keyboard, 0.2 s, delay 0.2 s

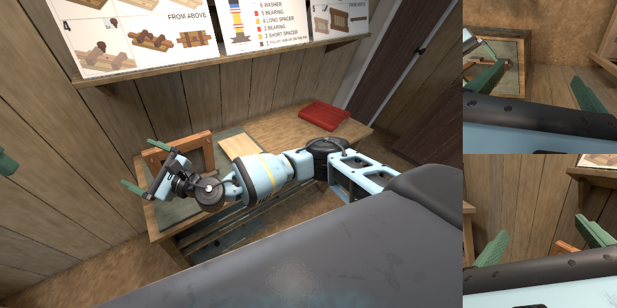R -238 330 299, -91 -11 40, 41 -42 81, 110. L -360 171 130, 0 100 0, -94 0 -34, 110. Base. Head -20 45. Camera 660, 0 71 71, 100 0 0

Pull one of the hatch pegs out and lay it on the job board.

R> d13 f16 w6 k7 e4 j2
